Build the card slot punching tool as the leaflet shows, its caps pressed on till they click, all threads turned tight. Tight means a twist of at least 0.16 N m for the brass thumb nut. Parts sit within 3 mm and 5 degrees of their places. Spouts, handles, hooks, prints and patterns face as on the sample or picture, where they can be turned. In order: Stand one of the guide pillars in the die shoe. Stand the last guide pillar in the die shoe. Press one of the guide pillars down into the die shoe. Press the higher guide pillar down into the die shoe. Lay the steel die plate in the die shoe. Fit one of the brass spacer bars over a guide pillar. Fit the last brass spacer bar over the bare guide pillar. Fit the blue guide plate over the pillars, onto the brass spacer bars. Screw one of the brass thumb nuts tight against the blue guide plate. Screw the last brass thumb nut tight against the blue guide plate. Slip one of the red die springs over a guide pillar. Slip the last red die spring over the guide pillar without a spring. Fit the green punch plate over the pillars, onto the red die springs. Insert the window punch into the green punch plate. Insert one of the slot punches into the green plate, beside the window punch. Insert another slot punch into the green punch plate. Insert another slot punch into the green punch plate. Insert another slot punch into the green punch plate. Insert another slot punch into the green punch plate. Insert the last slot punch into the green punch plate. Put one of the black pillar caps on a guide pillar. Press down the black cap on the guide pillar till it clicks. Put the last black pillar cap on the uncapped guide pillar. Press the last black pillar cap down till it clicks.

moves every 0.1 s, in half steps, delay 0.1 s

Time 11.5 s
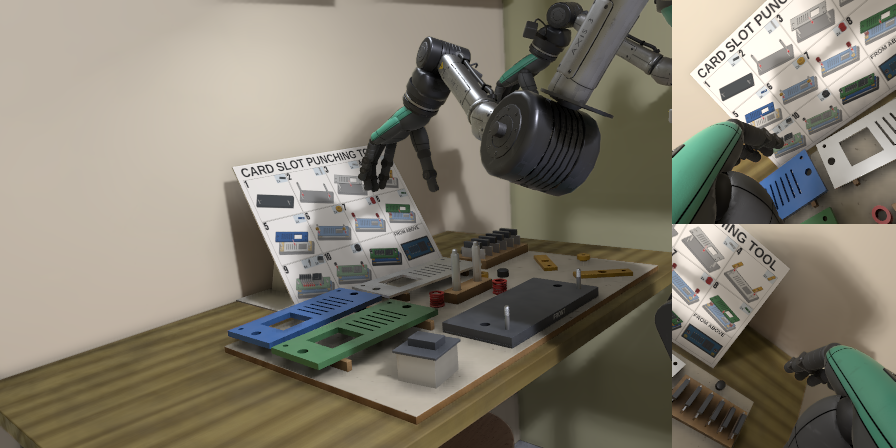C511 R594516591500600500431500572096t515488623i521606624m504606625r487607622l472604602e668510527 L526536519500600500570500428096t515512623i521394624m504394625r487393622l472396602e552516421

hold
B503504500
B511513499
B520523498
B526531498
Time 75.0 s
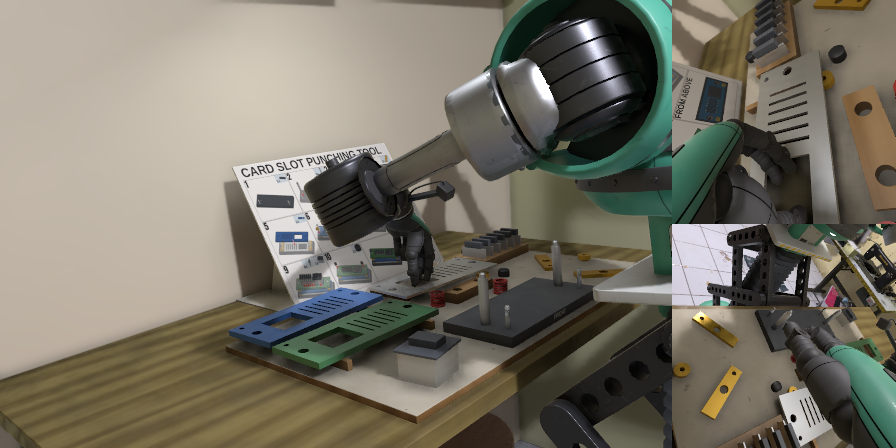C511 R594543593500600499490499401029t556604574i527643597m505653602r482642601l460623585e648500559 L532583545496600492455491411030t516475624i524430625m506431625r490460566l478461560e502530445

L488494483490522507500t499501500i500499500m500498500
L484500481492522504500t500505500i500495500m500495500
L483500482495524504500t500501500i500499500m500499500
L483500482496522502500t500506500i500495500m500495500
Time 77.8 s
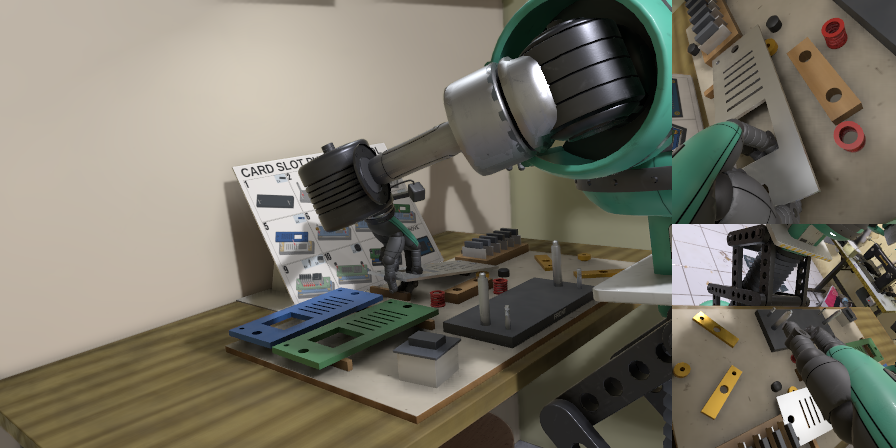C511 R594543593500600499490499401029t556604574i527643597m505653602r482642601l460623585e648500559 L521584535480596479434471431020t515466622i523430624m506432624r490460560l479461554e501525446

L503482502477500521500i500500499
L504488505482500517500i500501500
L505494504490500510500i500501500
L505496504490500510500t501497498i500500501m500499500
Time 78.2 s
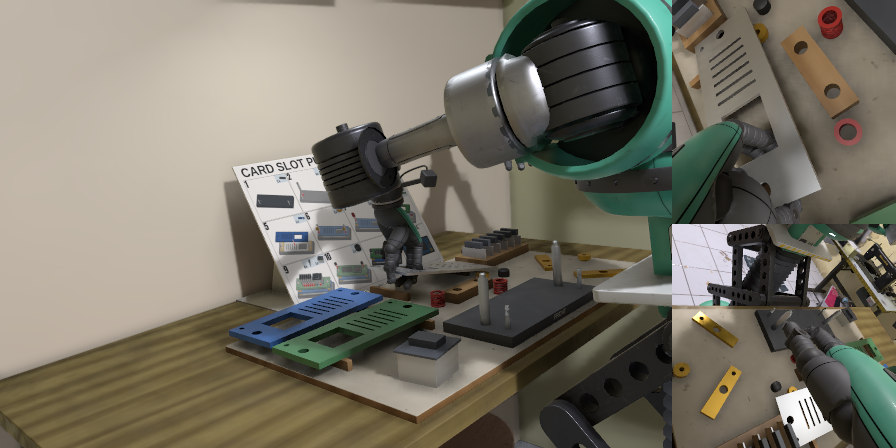C511 R594543593500600499490499401029t556604574i527643597m505653602r482642601l460623585e647500559 L521581534467588467439453436021t516467621i523429624m506433622r490460561l479461555e505520455

L506496505485500514500t501495498i500501500m499500500
L508494506481500516500t501496498i500499500m500498500r500499501
L508494506481500516500t501495497i500499499m500498500
L508496506486500512500i499498500
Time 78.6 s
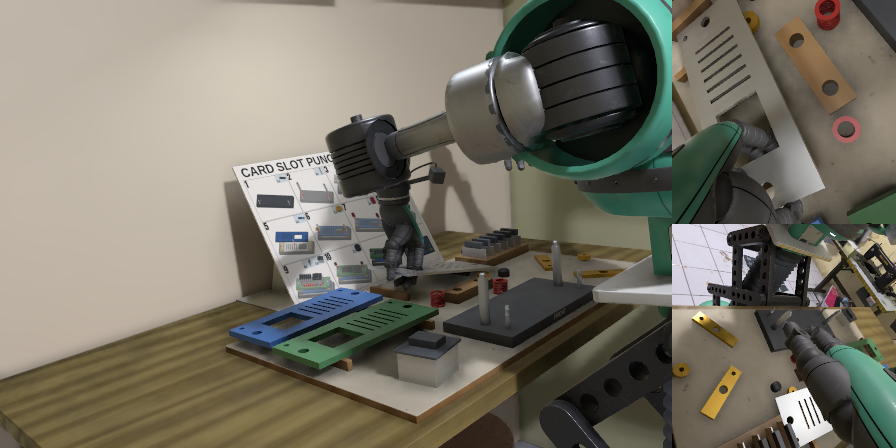C511 R594543593501600499490499401029t556604574i527643597m505653602r482642601l460623585e647500559 L522580534460581457444441442024t516468621i524427624m507433622r490460561l479461555e509518460

L499498504
Lt501495498
Lt501494498i500502500m499500500
Lt501494498
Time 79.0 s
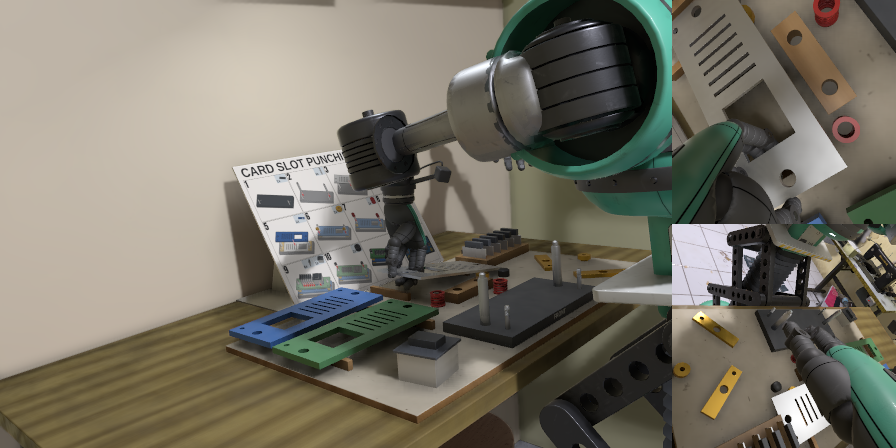C511 R594543593500600499490499401029t556604574i527643597m505653602r482642601l460623585e648500559 L521580535456577454447436444025t516468620i523424624m506431622r490459562l479461556e513517464

L503498500t501493498i500504499
L501498498t501496499i500501500m499497500
L497496498t501493498i501504499m499500499
L495494496t501503501i501497500m499494501r500501501l500500501
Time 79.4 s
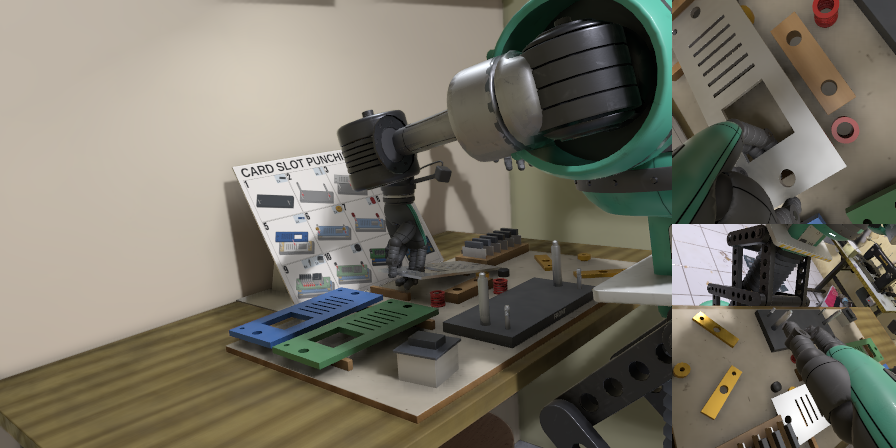C511 R594543593500600499490499401029t556604574i527643597m505653602r482642601l460623585e648500559 L521580535456577454447436444025t516467620i523424624m505429622r490459562l479461556e513517464

L494494495t500511503i501496501m500492502r500500502l500500502
L493496492t500517504i501495501m500490503
L492498491t499514503i500497501m501491503r500500502l500500502
L492498491t499509502i500499501l500500502
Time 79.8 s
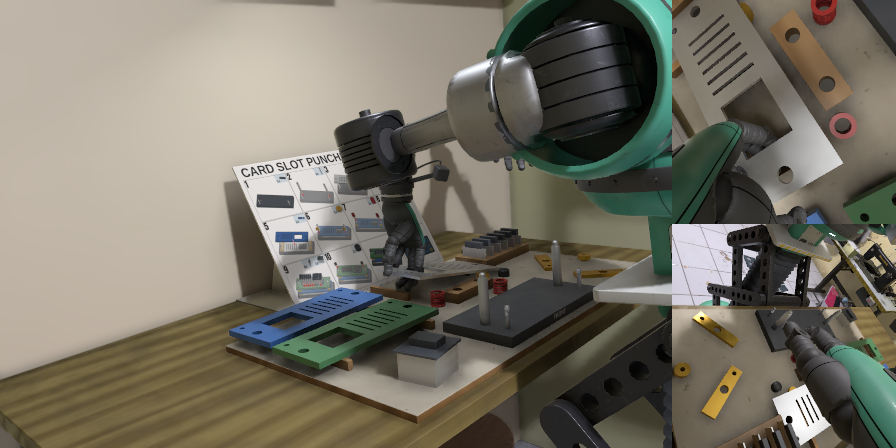C511 R594543594500600499490499401029t556604574i527643597m505653602r482642601l460623585e648500559 L520579534456577454447436444050t515481624i524415625m506419625r491459564l479461558e511517463

L492500491501500498500i500502501r500500502
L493502492502500497500t500502500i500505501
L496502495502500497500i499508501m500500501
L498504499502500497500i499510501
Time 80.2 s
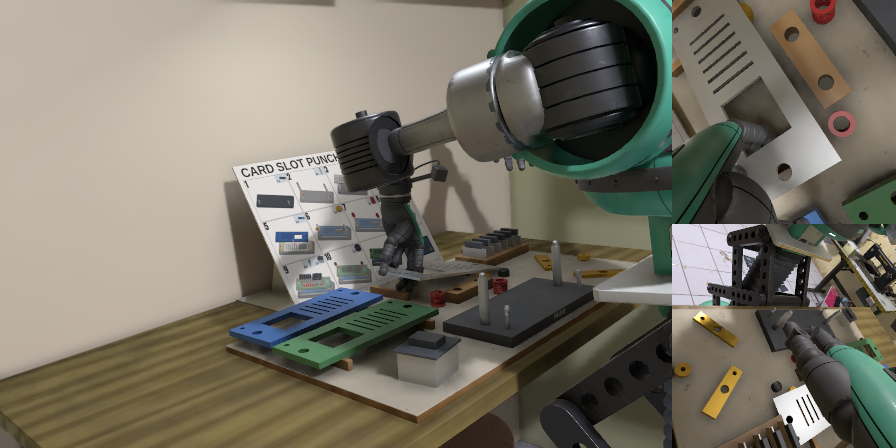C511 R595543594500600499490499401029t556604574i527643597m505653602r482642601l460623585e648500559 L520579533457578455446438443056t515485624i524411625m506418626r491459566l479461559e510517462

L502504501504500495500i499511500m500500501
L505506504504500495500i499510500
L505508504506500495500i500509499m501498500
L505512504508500493500
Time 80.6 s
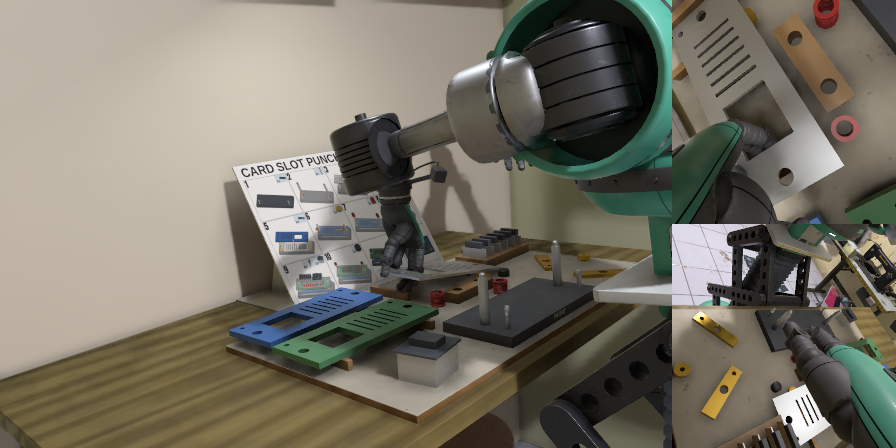C511 R594543593500600499490499401029t556604574i527643597m505653602r482642601l460623585e647500559 L521580534459580457445440442050t515486624i523419626m506422626r491459566l479461559e510518462

L503514502508500493500
L502516501505500494500i500502500m500493501
L500516500505500494500i500501500m500490502
L502514501505500494500m500486503
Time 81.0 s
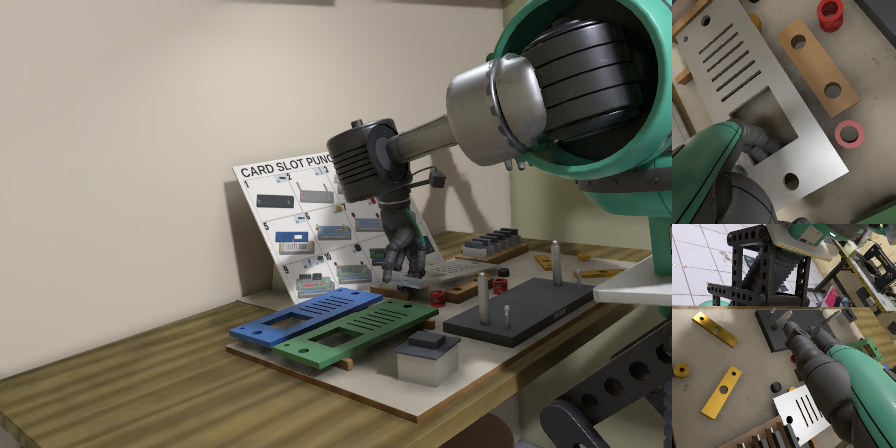C511 R594543593500600499490499401029t556604574i527643597m505653602r482642601l460623585e647500559 L522583535462584461443446439045t515486624i524421625m506429622r491459566l479461559e509520460

L503512502505500494500i499500500m501484504
L506504505506500492500t500502500i499498500m500495501
L506498505509500492500e490500490
L505498504508502493500i500496500e492498491
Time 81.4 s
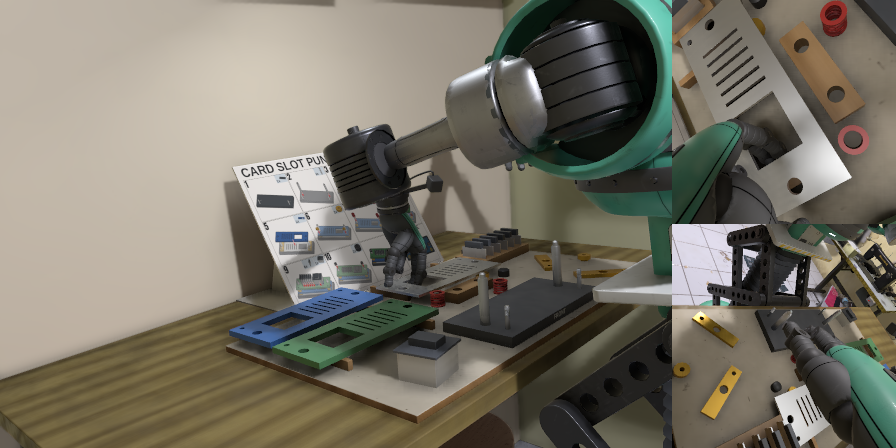C511 R594543593500600499490499401029t556604574i527643597m505653602r482642601l460623585e648500559 L523584536467587465440451436052t515486624i523421625m506419625r491459566l479461559e508522458

L502498501
L502498501501500498500i500498500
Li501498500
Lm500500499
L502500501502500497500i501500500m500501499
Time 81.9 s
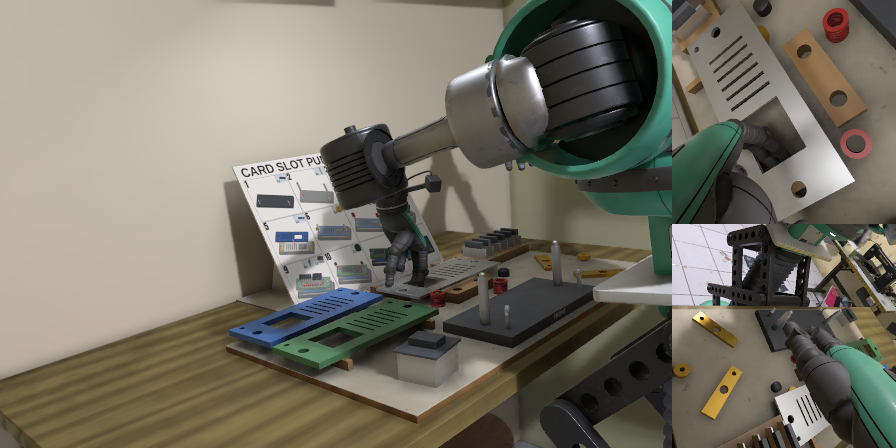C511 R594543593500600499490499401029t556604574i527643597m505653602r482642601l460623585e648500559 L523584537469589467439455435056t515487624i523417625m506417626r491459566l479461559e507521457

L505500506508500493500
L506500502513498490500m500501500
L506500495515496486500i500501500m500501500
L508502486516494485500i499502500
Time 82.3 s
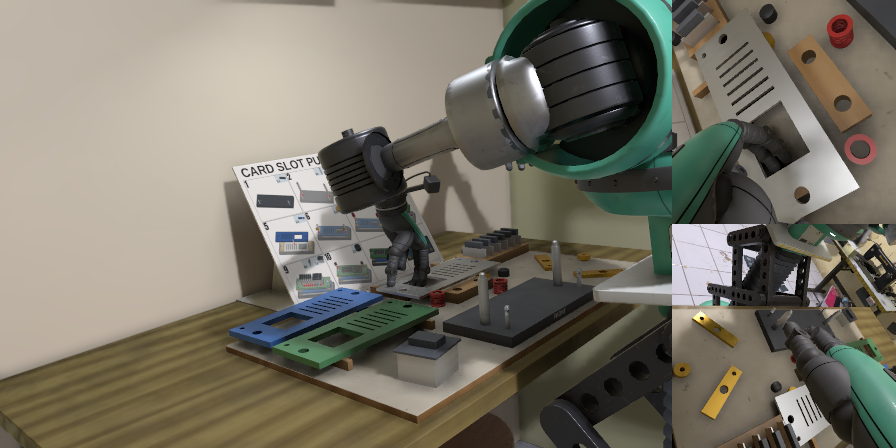C511 R594543593500600499490499401029t556604574i527643597m505653602r482642601l460623585e648500559 L524584538473592472437461433055t515487624i524417625m506418625r491459566l479461559e506523455

L512500484515490486500
L513502482514488488500
L512502484513488490500t500502500i500499500m500499500
L506504485510492493500
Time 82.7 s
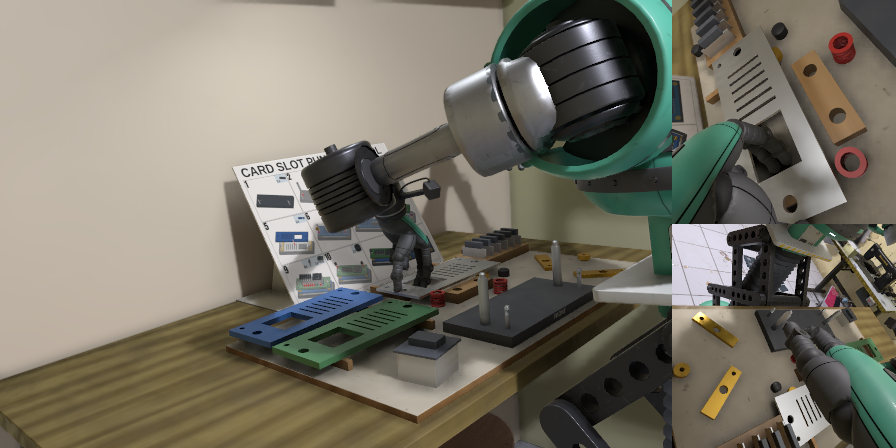C511 R594543593500600499490499401029t556604574i527643597m505653602r482642601l460623585e648500559 L527585535484597481439475425054t515488624i523419625m506418625r491459566l479461559e501527446

L502502487508494493500
L498502489508496493500i500499500m500499500
L496504492508498493500t500501500i500499500
L495506494506500495500
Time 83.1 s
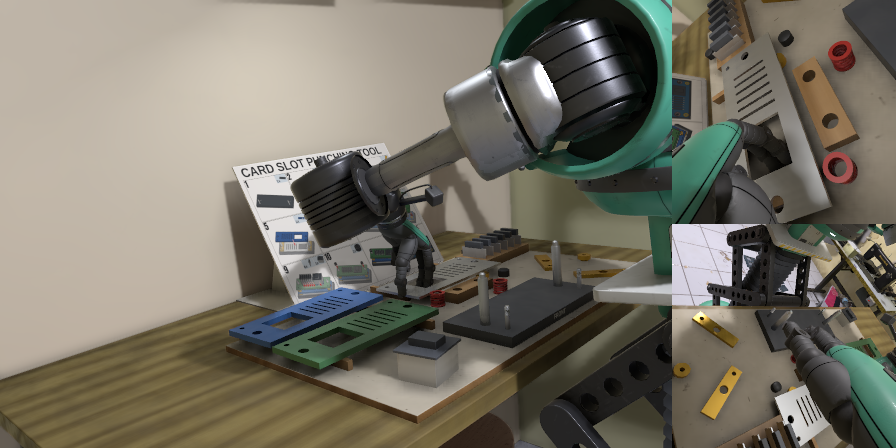C511 R594543593500600499490499401029t556604574i527643597m505653602r482642601l460623585e648500559 L528585533490599487441483421057t515489624i523417625m506417625r491459566l479461559e498529439

L495508494505500496500
L495506494
L493504492501500498500t500498500i500501500m500501500
L493500492t500496500i500502500
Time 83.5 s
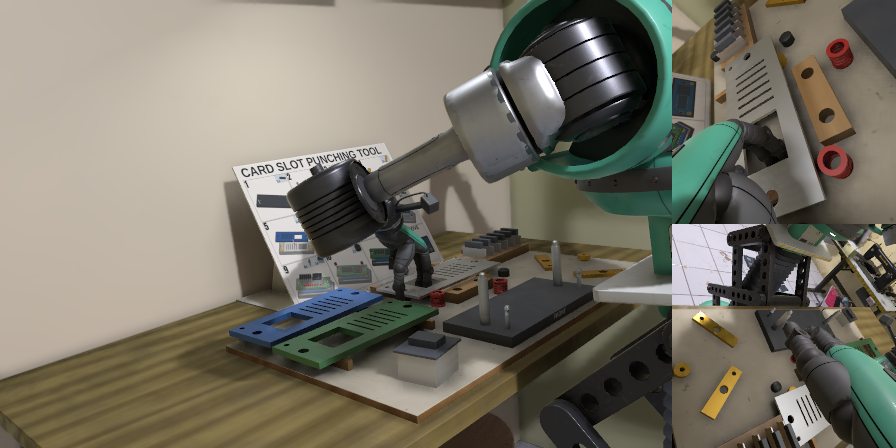C511 R594543593500600499490499401029t556604574i527643597m505653602r482642601l460623585e648500559 L527587531493599491441488420058t515490624i523417625m506417625r491459566l479461559e498531436

L494500495499500502500t501491500i500505500m500504500r500500498l500500499
Lt501487499i500507500m500507499r500500497l501500497
L495500496t501486498i499508500m500508499
L495500496496500502500t500492499m500505499r499500497l501499497
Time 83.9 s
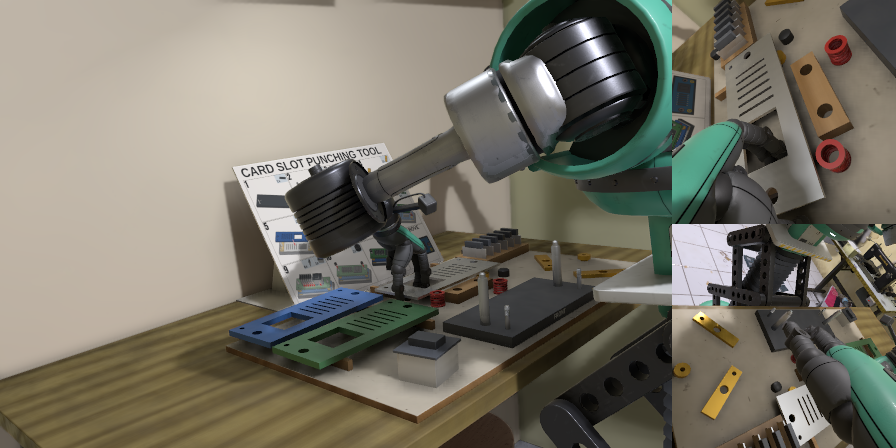C511 R594543593500600499490499401029t556604574i527643597m505653602r482642601l460623585e648500559 L526587531492599491441488420044t516479624i524421625m506420625r491459564l479461557e497530435

Lr499500497
L497494500490500507500t500494499i500505499m500505499l500500498
L499486502482500514500t501493498r500500497l500500498
L502480504477500518500t501487497i500511499m500510499l500500498
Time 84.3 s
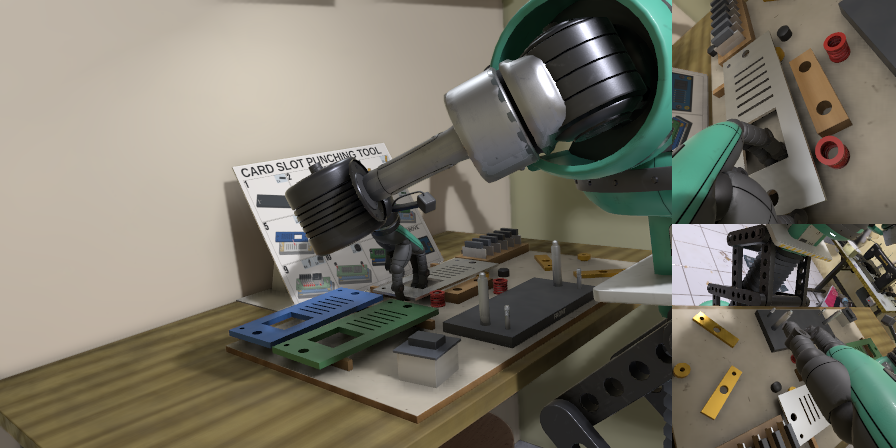C511 R594543593500600499490499401029t556604574i527643597m505653602r482642601l460623585e648500559 L525587530490599487441484421041t515478624i523422625m506421625r490460561l479460555e497530437

L502478504476500519500t501487497r500499497l500499498
L502480504476500519500t501487498i499510499l500499498e516466552
L500482503477500518500i499510499m499508499r500499498
L500488500478500516500i499509499r500499498l500499499
